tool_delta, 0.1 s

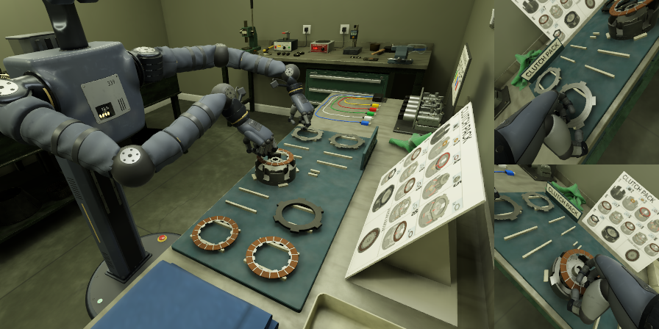R 17 437 771, -4 99 12, 95 7 -30, 6, tips 18 31 107, 18 60 108, 7 44 66, -10 41 59, -22 41 53. L 182 485 1074, -14 99 4, -59 -12 80, 21, tips 16 -22 106, 17 -72 107, 6 -44 74, -10 -40 66, -21 -39 59. Base. Camera 513, -3 52 86, 100 6 0

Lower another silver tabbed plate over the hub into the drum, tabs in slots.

R500500500501501499494t500506497i502490495m500500499r500500500l500500500 L500500501500500500501t500501500i500500500m500500499r500500500l500500500 B500500500
